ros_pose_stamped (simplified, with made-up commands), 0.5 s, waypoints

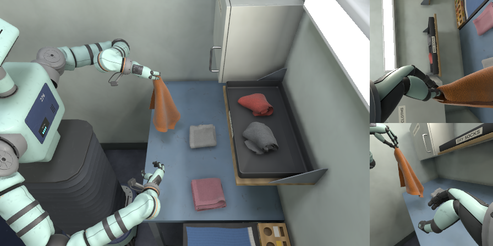R 441 -105 202, -52 69 -50, 80 60 0, 40, tips 13 13 104, 18 65 105, 3 66 105. L 471 193 419, 51 53 -67, -83 51 -22, 0, tips 16 -31 105, 18 -44 106, 3 -41 104. Base. Camera 606 -588 1072, -2 63 -77, 100 1 -2
right_pose: {position: {x: 0.4415, y: -0.1046, z: 0.2016}, orientation: {x: -0.386, y: -0.777, z: -0.222, w: 0.446}}
right_gripper: {position: 0.0399}
right_thumb: {thumb_x: 0.0129, thumb_y: 0.0130, thumb_z: 0.1043}
right_index: {index_x: 0.0176, index_y: 0.0653, index_z: 0.1052}
right_middle: {middle_x: 0.0034, middle_y: 0.0656, middle_z: 0.1052}
left_pose: {position: {x: 0.4711, y: 0.1927, z: 0.4185}, orientation: {x: -0.482, y: 0.777, z: 0.100, w: 0.392}}
left_gripper: {position: 0.0000}
left_thumb: {thumb_x: 0.0161, thumb_y: -0.0315, thumb_z: 0.1052}
left_index: {index_x: 0.0180, index_y: -0.0439, index_z: 0.1060}
left_middle: {middle_x: 0.0028, middle_y: -0.0408, middle_z: 0.1043}
base: {forward: 0.0000, left: 0.0000, turn_left: 0.000}

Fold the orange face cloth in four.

right_pose: {position: {x: 0.4412, y: -0.1043, z: 0.2016}, orientation: {x: -0.386, y: -0.777, z: -0.222, w: 0.446}}
right_gripper: {position: 0.0402}
right_thumb: {thumb_x: 0.0128, thumb_y: 0.0127, thumb_z: 0.1043}
right_index: {index_x: 0.0175, index_y: 0.0659, index_z: 0.1051}
right_middle: {middle_x: 0.0034, middle_y: 0.0655, middle_z: 0.1052}
left_pose: {position: {x: 0.4754, y: 0.2030, z: 0.4182}, orientation: {x: -0.453, y: 0.756, z: 0.169, w: 0.440}}
left_thumb: {thumb_x: 0.0164, thumb_y: -0.0604, thumb_z: 0.0912}
left_index: {index_x: 0.0155, index_y: -0.0229, index_z: 0.0954}
left_middle: {middle_x: 0.0042, middle_y: -0.0351, middle_z: 0.1002}
base: {forward: 0.0001, left: 0.0000, turn_left: 0.000}
